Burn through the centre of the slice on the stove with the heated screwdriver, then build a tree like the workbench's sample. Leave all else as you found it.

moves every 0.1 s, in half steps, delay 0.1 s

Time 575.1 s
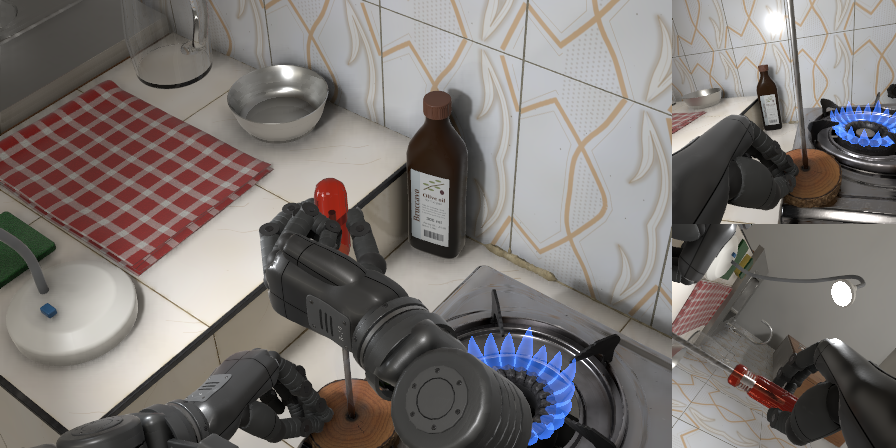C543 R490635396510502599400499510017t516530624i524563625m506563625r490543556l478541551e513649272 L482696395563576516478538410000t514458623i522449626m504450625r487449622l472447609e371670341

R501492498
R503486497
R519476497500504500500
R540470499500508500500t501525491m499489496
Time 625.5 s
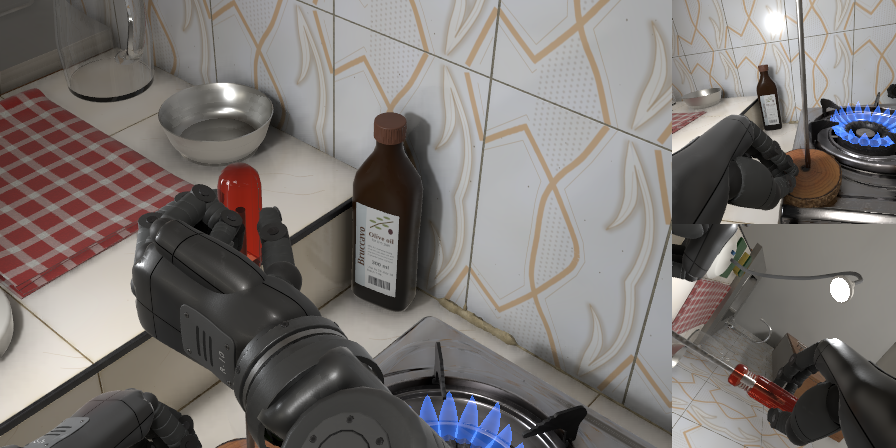C537 R489589365514502599401497514017t515530624i523563625m506563625r490543556l478541551e504604239 L478651364563576514474538411000t514458623i522449626m504450625r487449622l472447609e365624314

hold
hold
R500498498
R500492498
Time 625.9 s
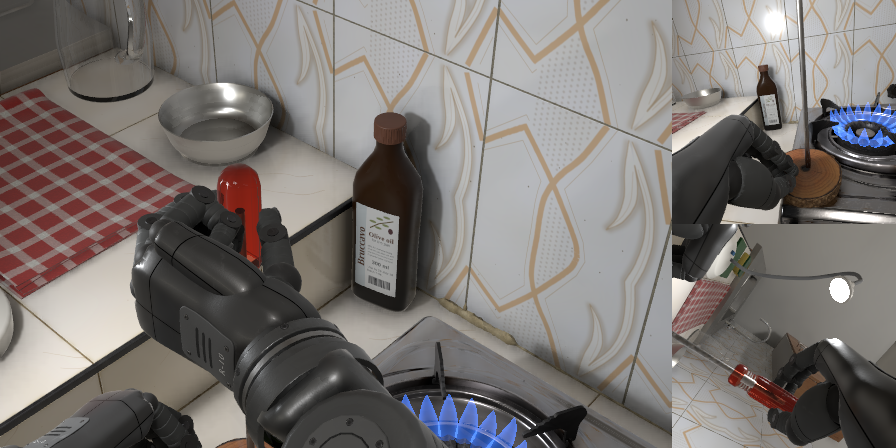C537 R489589364514502599401497514017t515530624i523563625m506563625r490543556l478541551e504604239 L478651364563576514474538411000t514458623i522449626m504450625r487449622l472447609e365624314

R500488498
R500486498
hold
hold
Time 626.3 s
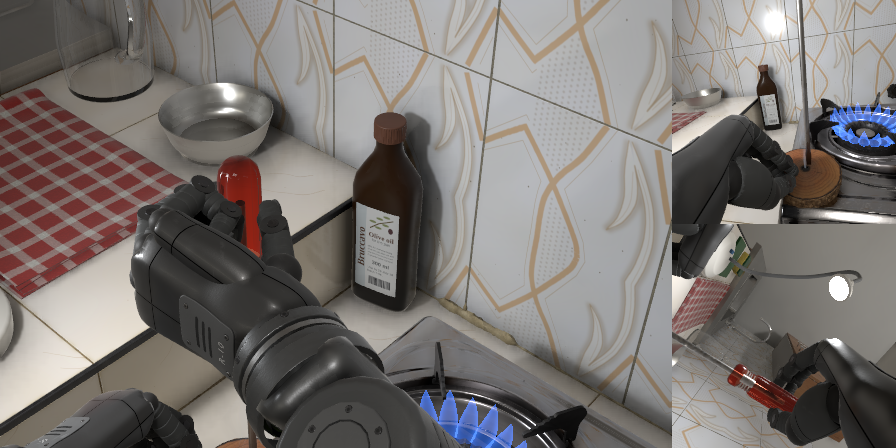C537 R489588365514503599401497514017t515530624i523563625m506563625r490543556l478541551e505602239 L478651364563576514474538411000t514458623i522449626m504450625r487449622l472447609e365624314

hold
R497498497
R492500498
R492504498
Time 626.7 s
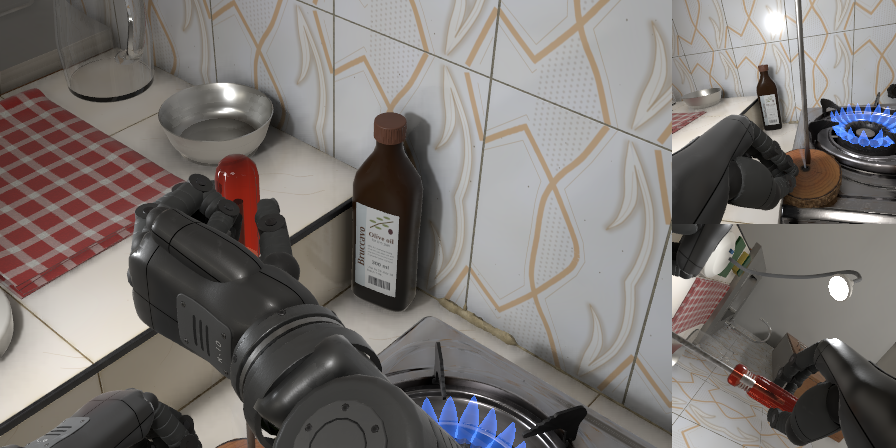C537 R489588365514503599401497514017t515530624i523563625m506563625r490543556l478541551e505602239 L478651364563576514474538411000t514458623i522449626m504450625r487449622l472447609e365624314

R497508497
R499510496
R501508496
R501504496
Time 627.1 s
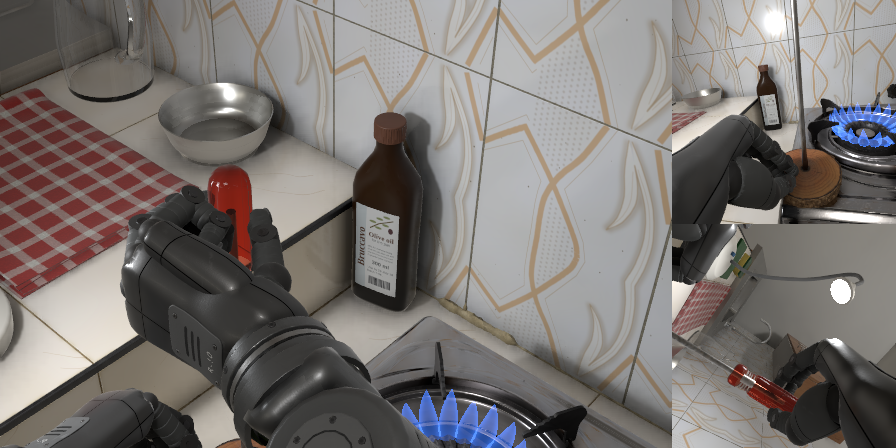C537 R488590365514502599401497514017t515530624i523563625m506563625r490543556l478541551e504604239 L478651364563576514474538411000t514458623i522449626m504450625r487449622l472447609e365624314

hold
hold
hold
R502506499
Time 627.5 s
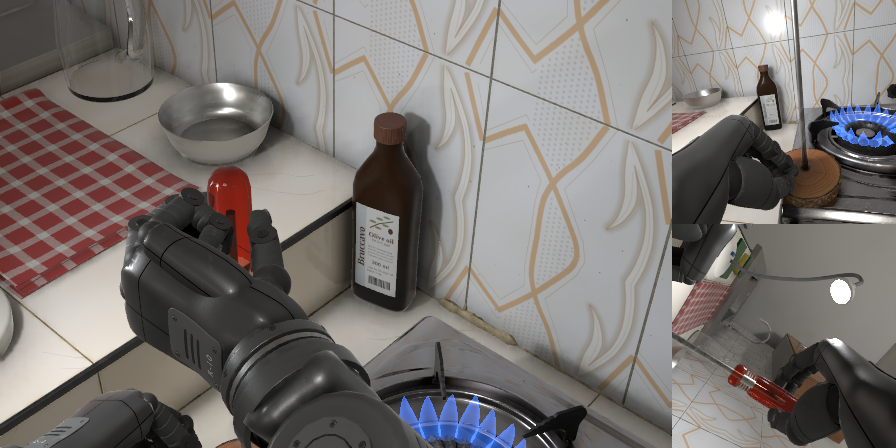C537 R488590365514502599401497514017t515530624i523563625m506563625r490543556l478541551e504604239 L478651364563576514474538411000t514458623i522449626m504450625r487449622l472447609e365624314

R502508499
hold
hold
hold
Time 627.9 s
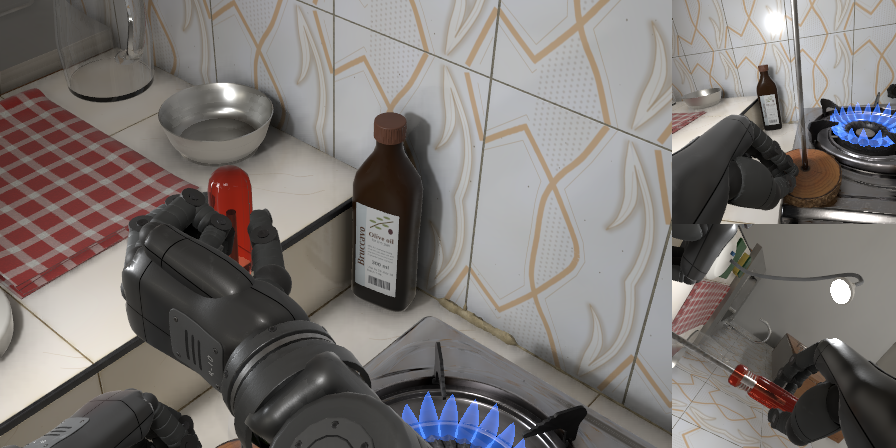C537 R488590365514502599401497514017t514530624i523563625m506563625r490543556l478541551e504604239 L478651364563576514474538411000t514458623i522449626m504450625r487449622l472447609e365624314

hold
hold
hold
hold
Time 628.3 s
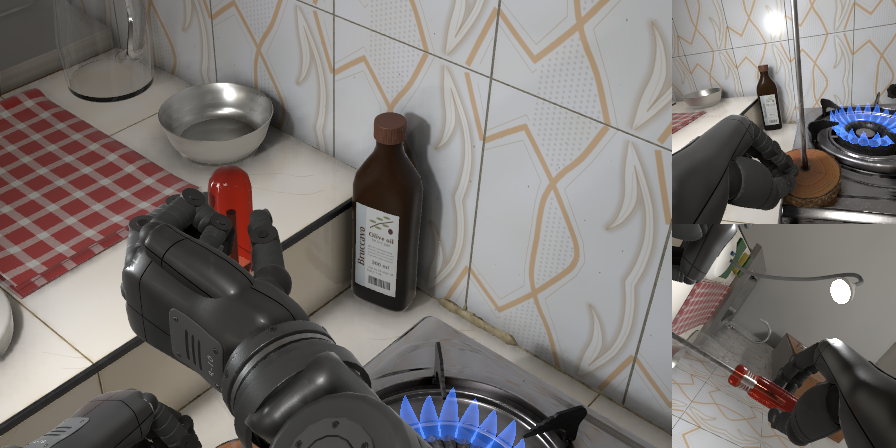C537 R488590365514502599401497514017t514530624i523563625m506563625r490543556l478541551e504604239 L478651364563576514474538411000t514458623i522449626m504450625r487449622l472447609e365624314

hold
hold
hold
hold
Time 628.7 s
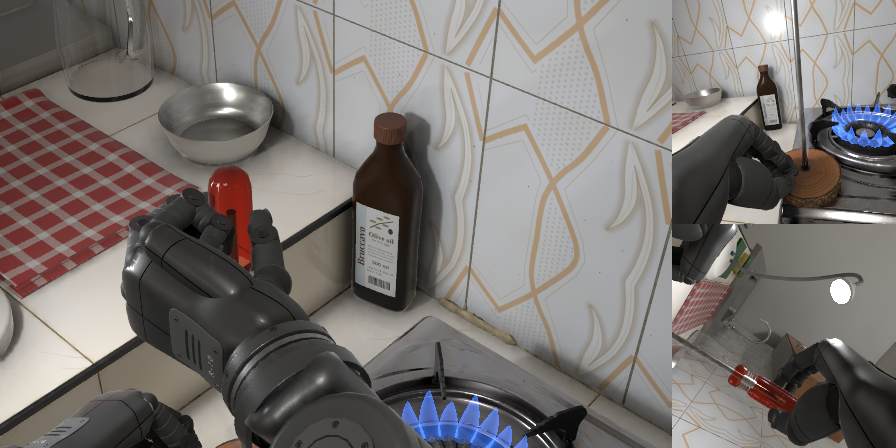C537 R488590365514502599401497514017t514530624i523563625m506563625r490543556l478541551e504604239 L478651364563576514474538411000t514458623i522449626m504450625r487449622l472447609e365624314

hold
hold
Rt504525490i499488496
hold
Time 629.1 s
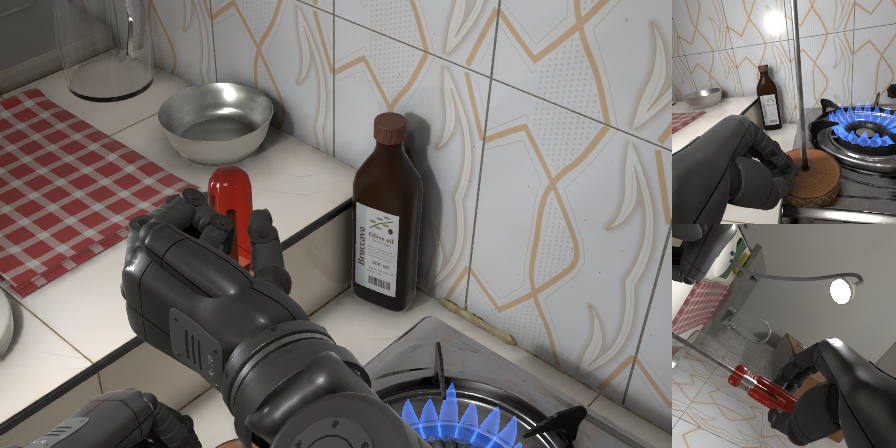C537 R488590365514502599401497514017t514530624i523563625m506563625r490543556l478541551e504604239 L478651364563576514474538411000t514458623i522449626m504450625r487449622l472447609e365624314

hold
hold
hold
hold
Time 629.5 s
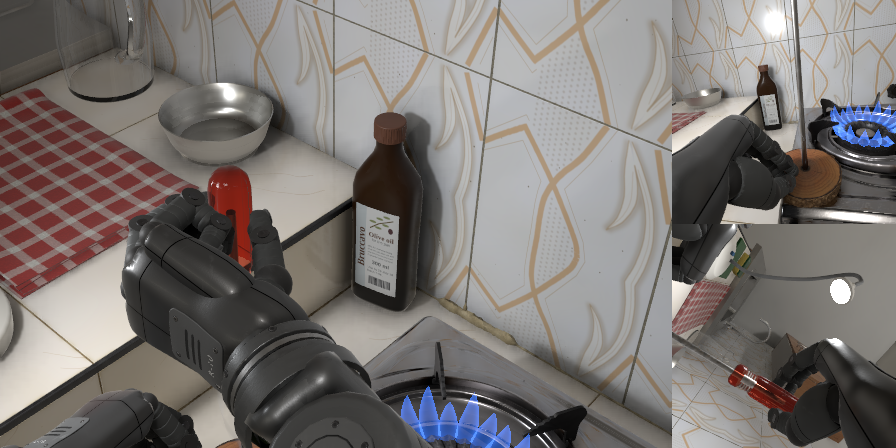C537 R488590365514502599401497514017t514530624i524563625m506563625r490543556l478541551e504604239 L478651364563576514474538411000t514458623i522449626m504450625r487449622l472447609e365624314

hold
hold
hold
hold
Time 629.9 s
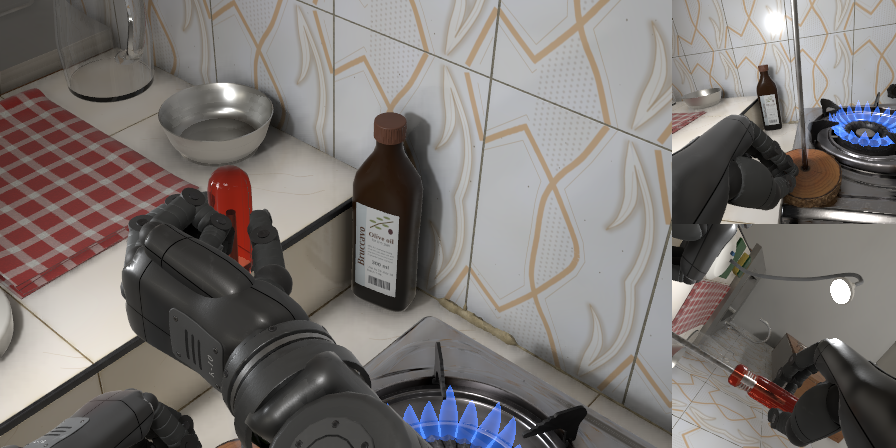C537 R488590365514502599401497514017t514530624i524563625m506563625r490543556l478541551e504604239 L478651364563576514474538411000t514458623i522449626m504450625r487449622l472447609e365624314

hold
hold
hold
hold
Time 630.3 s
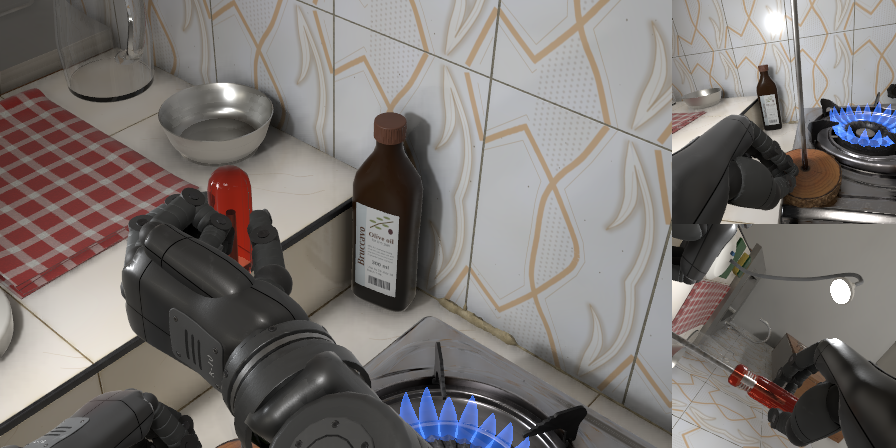C537 R488590365514502599401497514017t514530624i524563625m506563625r490543556l478541551e504604239 L478651364563576514474538411000t514458623i522449626m504450625r487449622l472447609e365624314

hold
hold
hold
hold
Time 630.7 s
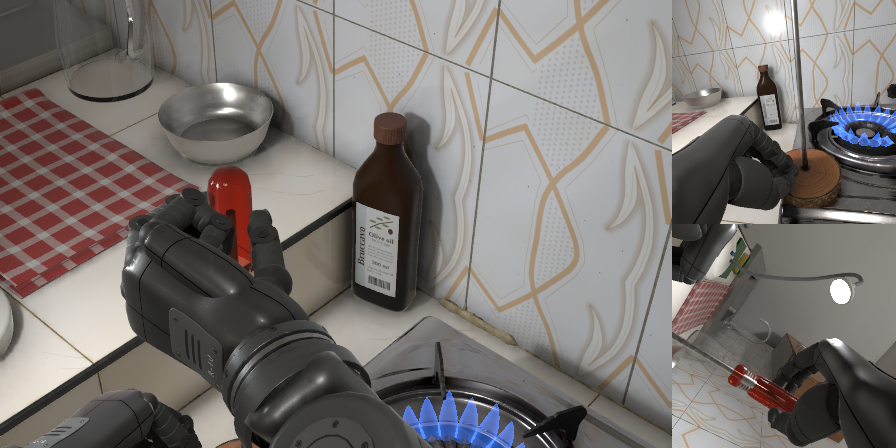C537 R488590365514502599401497514017t515530624i524563625m506563625r490543556l478541551e504604239 L478651364563576514474538411000t514458623i522449626m504450625r487449622l472447609e365624314

R500508498498500500500
hold
Rt505525491m500488494
hold
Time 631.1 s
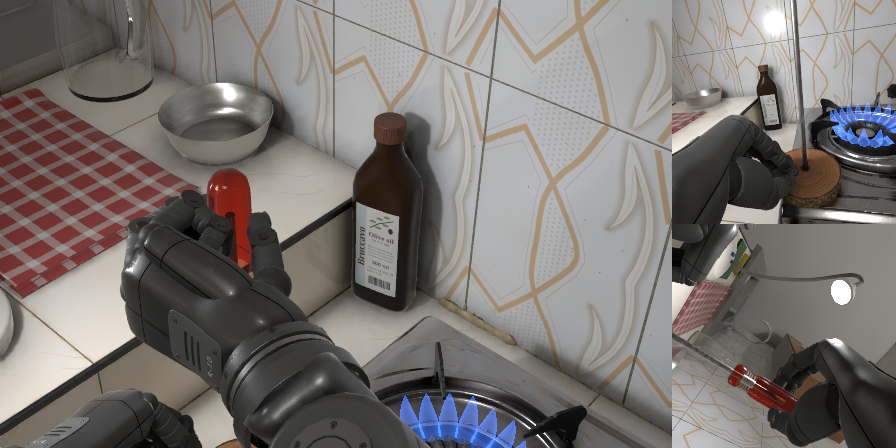C537 R488591365514502599401497514017t515530624i524563625m506563625r490543556l478541551e504604239 L478651364563576514474538411000t514458623i522449626m504450625r487449622l472447609e365624314

hold
hold
hold
hold
